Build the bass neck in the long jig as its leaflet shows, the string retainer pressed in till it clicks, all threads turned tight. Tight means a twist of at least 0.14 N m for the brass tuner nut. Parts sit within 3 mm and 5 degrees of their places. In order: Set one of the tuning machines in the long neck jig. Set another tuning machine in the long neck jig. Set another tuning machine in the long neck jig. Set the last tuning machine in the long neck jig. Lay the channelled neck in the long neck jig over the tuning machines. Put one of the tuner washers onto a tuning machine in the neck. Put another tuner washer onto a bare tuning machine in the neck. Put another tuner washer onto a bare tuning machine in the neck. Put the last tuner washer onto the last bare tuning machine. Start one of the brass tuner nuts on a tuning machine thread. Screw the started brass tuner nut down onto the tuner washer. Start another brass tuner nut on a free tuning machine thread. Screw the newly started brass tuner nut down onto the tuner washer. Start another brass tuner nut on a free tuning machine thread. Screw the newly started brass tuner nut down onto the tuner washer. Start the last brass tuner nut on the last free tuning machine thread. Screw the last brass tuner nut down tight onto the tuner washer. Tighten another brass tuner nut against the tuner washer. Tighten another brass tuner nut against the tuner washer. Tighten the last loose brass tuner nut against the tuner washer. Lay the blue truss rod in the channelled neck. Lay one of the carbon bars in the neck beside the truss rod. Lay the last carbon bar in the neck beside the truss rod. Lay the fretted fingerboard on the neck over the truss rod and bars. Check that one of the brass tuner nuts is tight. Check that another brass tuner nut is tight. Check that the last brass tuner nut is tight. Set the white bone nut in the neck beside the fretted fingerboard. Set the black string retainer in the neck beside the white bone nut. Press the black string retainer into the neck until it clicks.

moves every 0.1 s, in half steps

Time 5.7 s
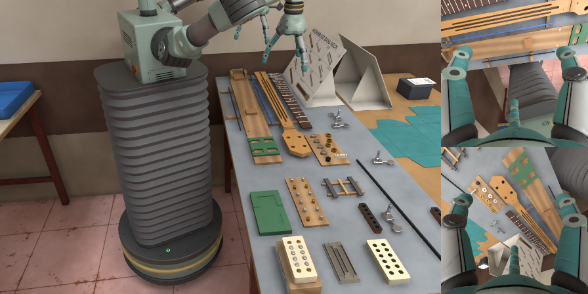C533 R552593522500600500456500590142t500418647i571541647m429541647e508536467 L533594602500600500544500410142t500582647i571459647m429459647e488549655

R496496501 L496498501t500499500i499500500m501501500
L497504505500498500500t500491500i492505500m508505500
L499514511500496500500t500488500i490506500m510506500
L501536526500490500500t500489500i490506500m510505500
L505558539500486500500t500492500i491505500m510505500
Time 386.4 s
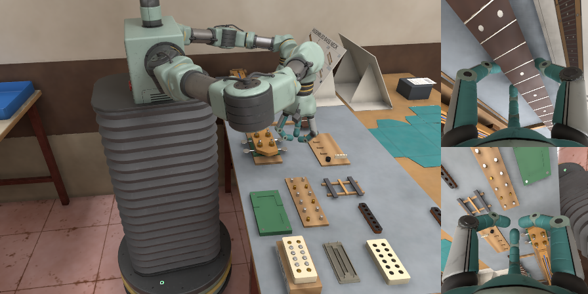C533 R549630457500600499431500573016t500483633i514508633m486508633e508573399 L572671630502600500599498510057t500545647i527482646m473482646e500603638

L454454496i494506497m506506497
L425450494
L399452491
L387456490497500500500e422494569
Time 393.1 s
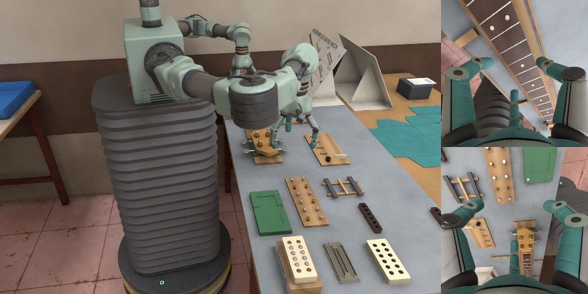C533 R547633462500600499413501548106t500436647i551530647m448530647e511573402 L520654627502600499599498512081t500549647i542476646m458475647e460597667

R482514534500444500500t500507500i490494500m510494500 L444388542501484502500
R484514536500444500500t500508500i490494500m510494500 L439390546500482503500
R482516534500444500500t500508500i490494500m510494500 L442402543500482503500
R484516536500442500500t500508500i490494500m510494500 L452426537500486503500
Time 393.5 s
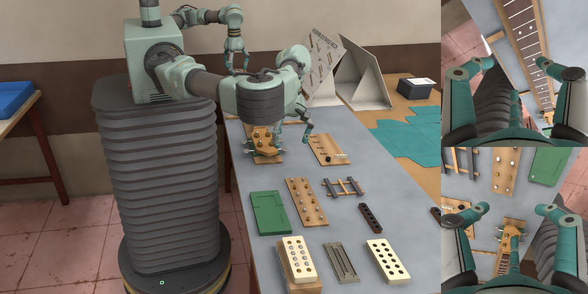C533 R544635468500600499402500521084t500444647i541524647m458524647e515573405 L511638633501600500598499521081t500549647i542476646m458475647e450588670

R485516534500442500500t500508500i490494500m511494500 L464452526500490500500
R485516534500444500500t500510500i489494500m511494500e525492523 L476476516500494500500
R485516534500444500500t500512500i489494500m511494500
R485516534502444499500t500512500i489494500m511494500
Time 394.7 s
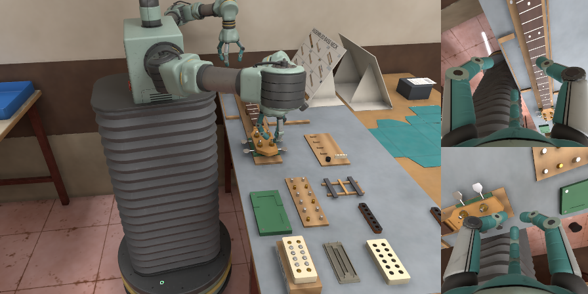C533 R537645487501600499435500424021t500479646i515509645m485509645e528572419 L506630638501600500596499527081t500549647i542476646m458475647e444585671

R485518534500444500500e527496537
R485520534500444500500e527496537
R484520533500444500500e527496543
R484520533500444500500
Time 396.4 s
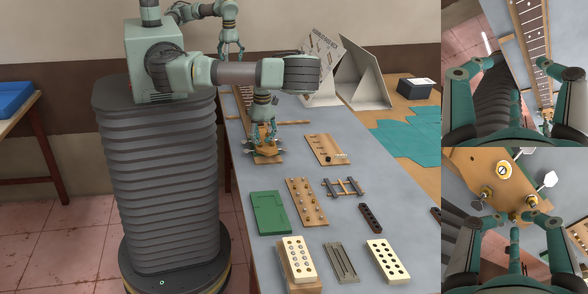C533 R529659506501600500535500406027t500478646i519511646m482511646e542575442 L506630638501600500596499527081t500549647i542476646m458475647e444585671

hold
R500500497
R500500494 L500498497
hold
R499498496
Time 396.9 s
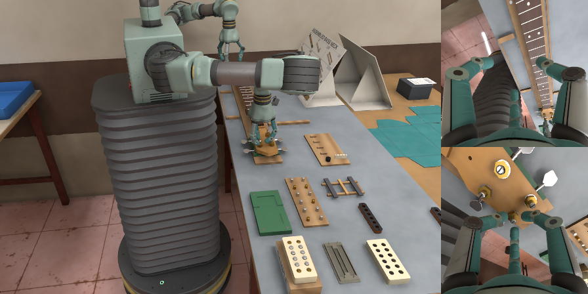C533 R530660506501600500534500406027t500478646i519511646m482511646e542575441 L506630638501600500596499527081t500549647i542476646m458475647e444585671

hold
hold
R496504501500516500500
R494508502500534500500
R496508501500552500500
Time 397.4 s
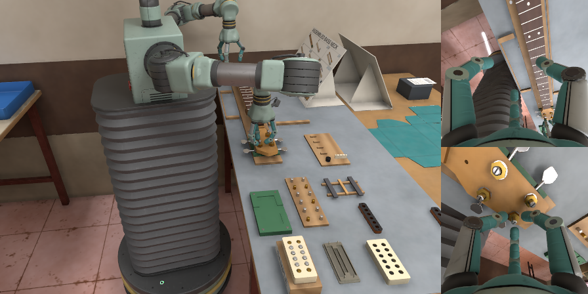C533 R529660506501600500527500404027t500478646i519511646m482511646e542576442 L506630638501600500596499527081t500549647i542476646m458475647e445585671

R497504500500562500500
R497504497500568500500
R497508497502568499500
R497512497502568499500e499526496
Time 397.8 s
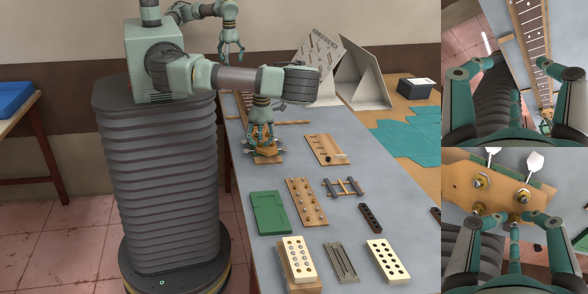C533 R529662506501600500490500401027t500478646i519511646m482511646e542581441 L506630638501600500596499527081t500549647i542476646m458475647e445585671

R499512498502564499500
R499508498500546500500
R499504498t500504500i497499500m503498500
Rt500505500i497498500
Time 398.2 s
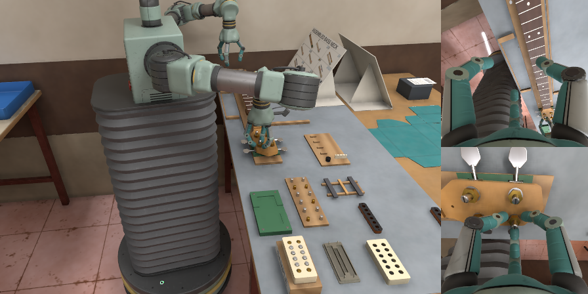C533 R529664506501600500461500408026t500479647i519511646m482511646e542584440 L506630638501600500596499527081t500549647i542476646m458475647e444585671

Rt500505500i496498500m503498500
Rt500505500i497498500m504498500
Rt500504500i496498500
Rt500501500i496498500m503498500
Rt500505497i495497497m506496497
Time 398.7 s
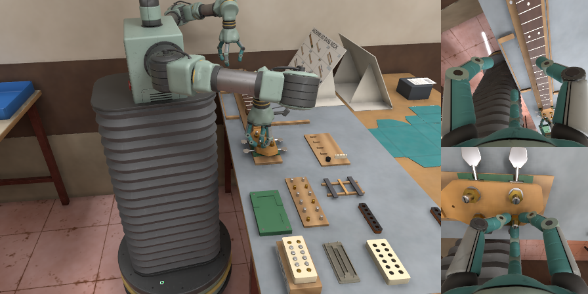C533 R529664506501600500461500408017t500484647i515509647m486509647e542584440 L506630638501600500596499527081t500549647i542476646m458475647e444585671

Rt500514492i483490489m517490489
Rt500523486i474485480m526485480
Rt500524486i473484479m528484478
L497496497
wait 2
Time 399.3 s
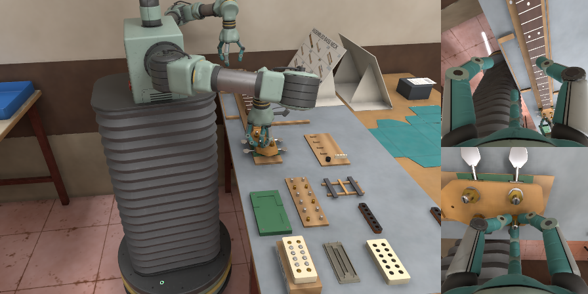C533 R529664506501600500461500408012t500486645i513507645m487507645e542584440 L506630638501600500596499527081t500549647i542476646m458475647e444585671

R497496497500512500500
R497498497500522500500
R497498497500532500500
R497498497500532500500
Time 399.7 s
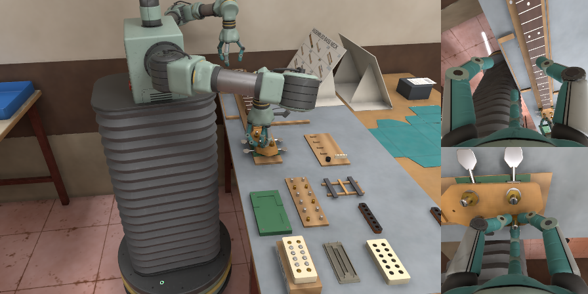C533 R529664506501600500454500411012t500487645i513507645m488508645e542585440 L506630638501600500596499527081t500549647i542476646m458475647e444585671

R497498497500522500500
R499498496500512500500i471487479m525482479
hold
Ri470488479m524481480
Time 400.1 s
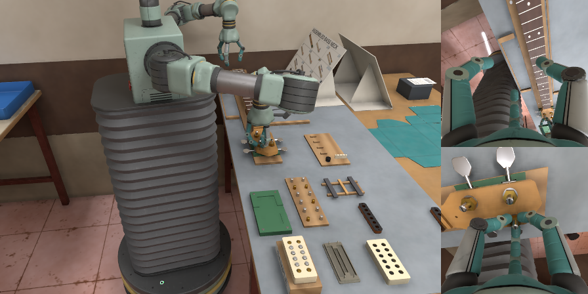C533 R529664506501600500443500418012t500486645i514505645m489509645e541586440 L506630638501600500596499527081t500549647i542476646m458475647e444585671

hold
R499496496500502500500
R499496496500516500500i470489479m524480480
R499498496500528500500
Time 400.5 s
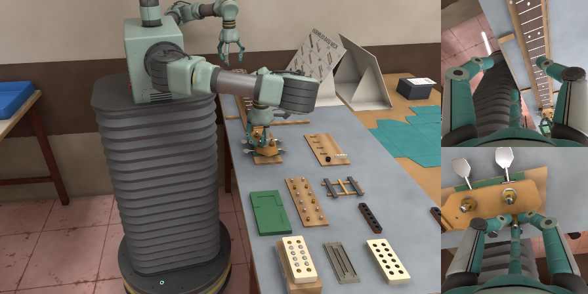C533 R529664506501600500440500420013t500486646i514505645m489509645e541587440 L506630638501600500596499527081t500549647i542476646m458475647e444585671

R499498496500528500500
Ri469489479m523479480
hold
hold
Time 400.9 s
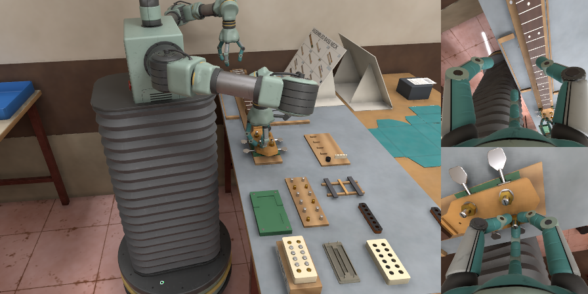C533 R529664506501600500433500426013t500486646i515505645m490509645e541588439 L506630638501600500596499527081t500549647i542476646m458475647e444585671

R499498496500518500500i468491479m522478480
R499498496500530500500
R499498496500530500500
hold
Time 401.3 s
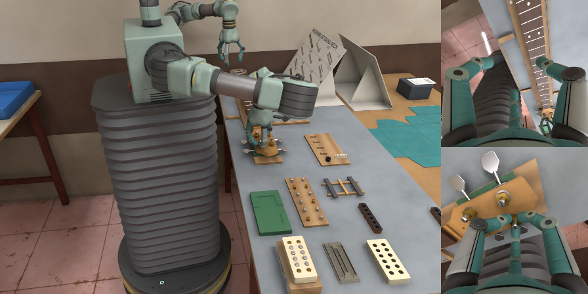C533 R529664506501600500424501435013t500486646i514505645m489509645e541589439 L506630638501600500596499527081t500549647i542476646m458475647e445585671

Rt501523486m522477480
hold
hold
R497498497500518500500t501523486i468492478m522477479
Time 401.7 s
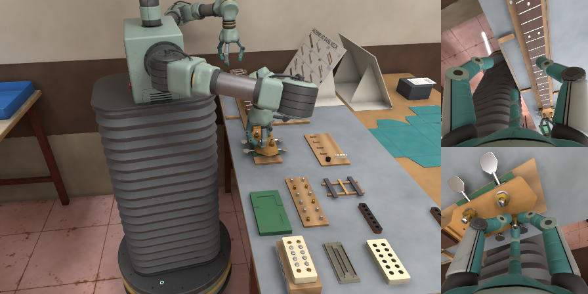C533 R529664506501600500423501436013t500486646i514506645m489508645e541589439 L506630638501600500596499527081t500549647i542476646m458475647e445585671

R497498497500530500500
R497498497500530500500
Rt501523486m521476479
hold
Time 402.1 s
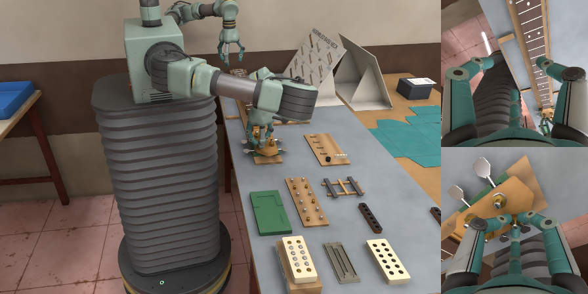C533 R529664506501600500415501447013t500486646i514506645m489509645e541591439 L506630638501600500596499527081t500549647i542476646m458475647e444585671

hold
R499498496500516500500t501523486i467493478m521475479
R499498496500530500500
R497498497500530500500
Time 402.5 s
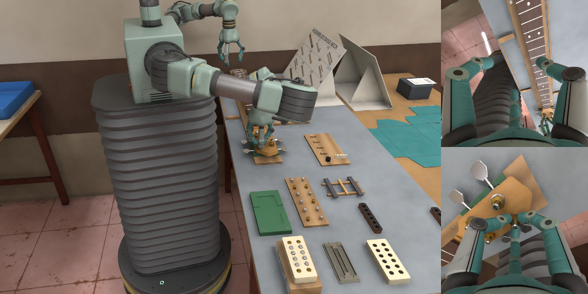C533 R529664506501600500410501456013t500486646i514506645m489509645e540591438 L506630638501600500596499527081t500549647i542476646m458475647e444585671

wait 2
Rt501523486i466495478m520473479
hold
Rt501518490i473492484m518480484
Rt500506497i490498496m506493496
Rt500499500i500501500m499500500
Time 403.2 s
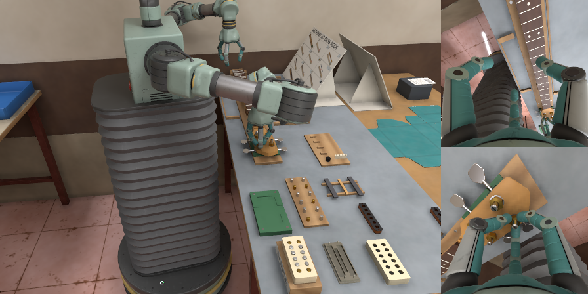C533 R529664506501600500409501460013t500486646i515505645m489509645e540592438 L506630638501600500596499527081t500549647i542476646m458475647e444585671

R499498496t500498500i501502500m498501500
Rt500498500i502503500m497501500
Rt500497500i502503500m497501500
R499498498
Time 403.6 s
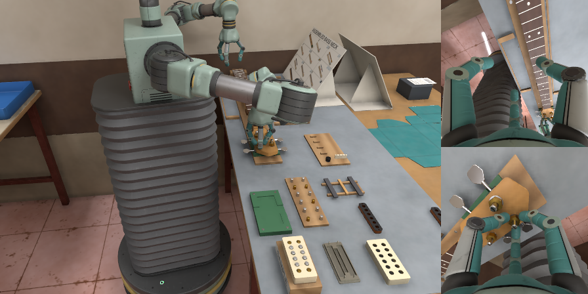C533 R529664506501600500408501460020t500482646i517507646m486511645e540592438 L506630638501600500596499527081t500549647i542476646m458475647e444585671

Ri501500500
Rt500499500
R499496498
R499494498
Rt500499500i500501500m498500500
Rt500498500i500502500m497500500
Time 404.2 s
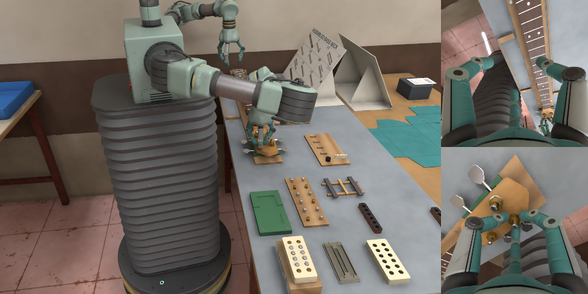C533 R529663506501600500408501460023t500480646i519507646m485512646e540592438 L506630638501600500596499527081t500549647i542476646m458475647e444585671

Ri500503501m497500501
hold
Rt500499501m498500501
R499496498
R499488498
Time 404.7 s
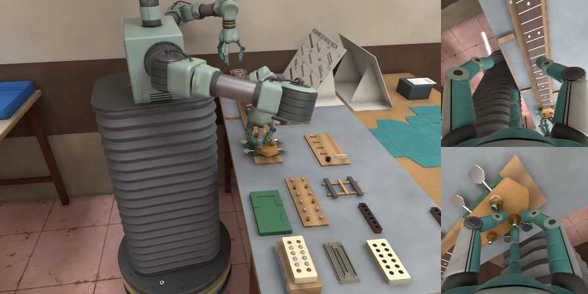C533 R529663506501600500408501460028t500478647i519510647m481511647e540592438 L506630638501600500596499527081t500549647i542476646m458475647e444585671

R498474501500496500500
R498456513500480500500
R495444528500460500500
R494452551500430500500
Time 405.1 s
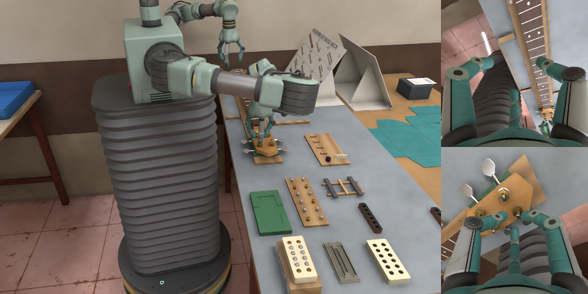C533 R529656509501600500415501448028t500478647i519510647m481511647e542587440 L506630638501600500596499527081t500549647i542476646m458475647e444585671

R492472566500410500500
R491504569500404500500
R492526560500414500500
R493536541500442500500e514506555
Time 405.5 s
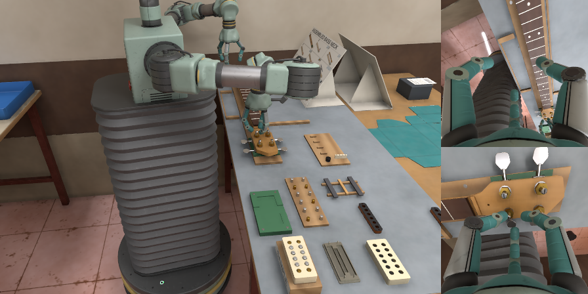C533 R528657520501600500453500412028t500478647i519510647m481511647e546583453 L506630638501600500596499527081t500549647i542476646m458475647e445585671

R496534522502466499500
R498522507
hold
hold
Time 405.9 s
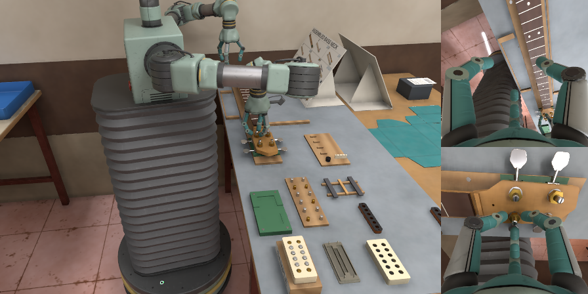C533 R528661522501600500462501408028t500478647i519510647m481511647e547584457 L506630638501600500596499527081t500549647i542476646m458475647e445585671

R497498497500500500500
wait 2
R499498498
R499500498
R499504498501498502500
R497510497
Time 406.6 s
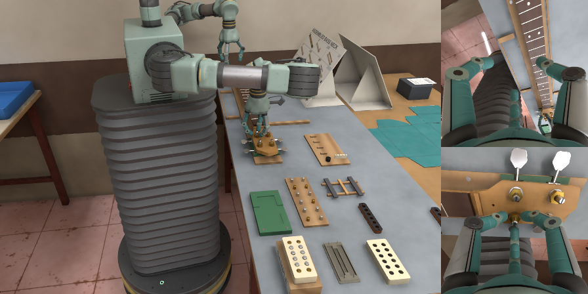C533 R528661523501600500462501408028t500478647i519510647m481511647e547585457 L506630638501600500596499527081t500549647i542476646m458475647e445585671

R499512496
R499512496500498500500
R499508498
hold
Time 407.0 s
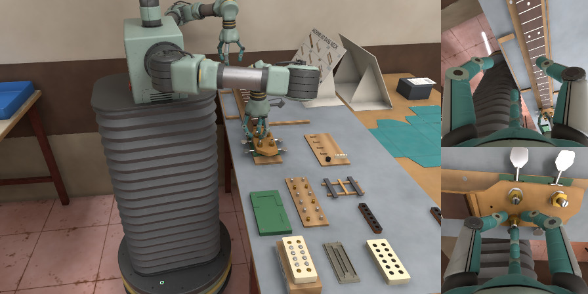C533 R528664522500600500463500407028t500478647i519510647m481511647e547586457 L506630638501600500596499527081t500549647i542476646m458475647e445585671

hold
Rt500505500i496498500m503497500
Rt500506500i495497500m504497500
Rt500506500m504497500
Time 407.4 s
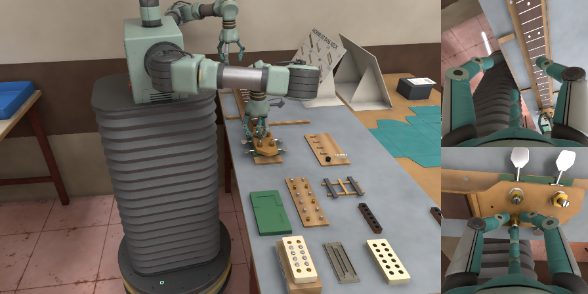C533 R528664522501600500463501407020t500483647i515509647m483509647e547586457 L506630638501600500596499527081t500549647i542476646m458475647e445585671

Rt500505500i495497500m502499500
Rt500506497i492496496m508495496
Rt500506496i492495495m509495495
Rt500509496i489494494m513492494
Rt500510496i488494494m514492494
Rt500511496i487493494m515492493
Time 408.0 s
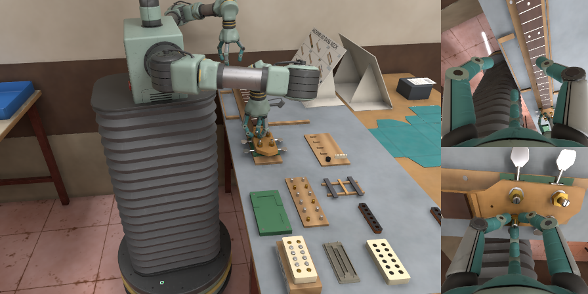C533 R528664522500600500463500407017t500485647i514508646m484509647e547586457 L506630638501600500596499527081t500549647i542476646m458475647e445585671

Rt500511495i486493493m516491492
Rt500512494i485491492
Rt500512494i484490491
R497498497500502500500t500513493i483490490m515492491
R497498497500512500500t500514493i482489489m516491491
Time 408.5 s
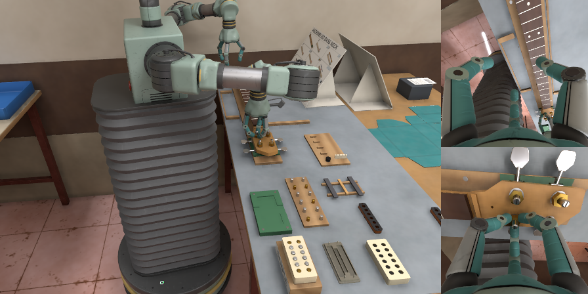C533 R528664523501600500463501407013t500486646i513508646m487507646e547586457 L506630638501600500596499527081t500549647i542476646m458475647e445585671

R497498497500522500500t500515492m517490490
R499498496500530500500i481488488
R499498496500532500500
Rt500516491i479489487m517489489
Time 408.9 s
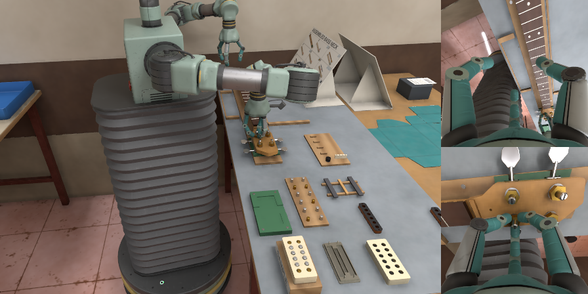C533 R528664523501600500448500414013t500486646i514506646m489508646e547588457 L506630638501600500596499527081t500549647i542476646m458475647e445585671

R500500497500512500500t500518490i476489485m518487487
Rt500519490i475489484m519486487
Rt500520489i474488483m519485486
Ri473488482m520484485
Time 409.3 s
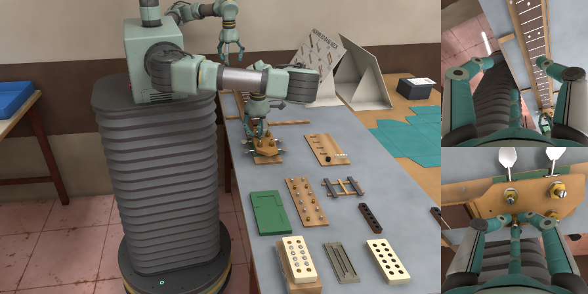C533 R528664523501600500446500416013t500486646i514506646m489508645e547588457 L506630638501600500596499527081t500549647i542476646m458475647e445585671

R499498496500504500500t500521488i472488481m521484484
R499498496500516500500i472488482
R499498496500530500500
R499498496500528500500
